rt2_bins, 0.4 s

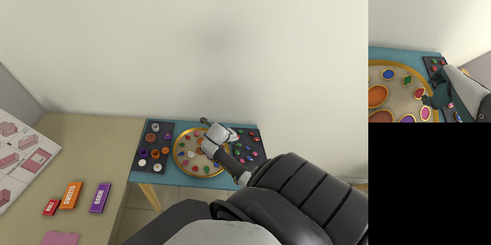R 306 -485 831, 0 0 -100, 7 -100 0, 21, tips 15 22 124, 15 72 125, 7 43 74, -10 40 66, -22 39 59. Base. Head -36 50. Camera 52 -50 1547, 52 -37 -77, -58 -81 0

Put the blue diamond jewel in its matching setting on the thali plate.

0 77 71 124 129 127 130 199 128 128 128 128 128 128 128 128 128 128 128 128 128 128 128 128 128 128 128 128
